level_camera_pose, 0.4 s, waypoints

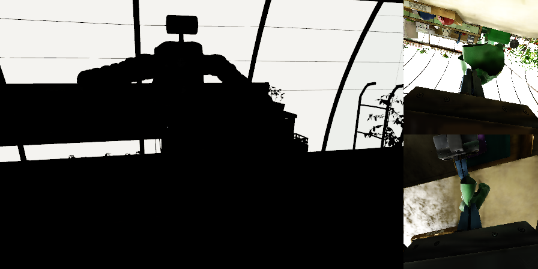R -82 184 1306, 0 100 0, 98 0 22, 2. L -101 301 1350, 17 0 -98, 98 0 17, 2. Base. Camera 1282, 0 23 97, 100 -1 0
R479546576500600500598500522002 L475575587517500402598500517002 B500500500

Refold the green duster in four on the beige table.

R500514574500600500598500522000 L495543585517500402598500517000
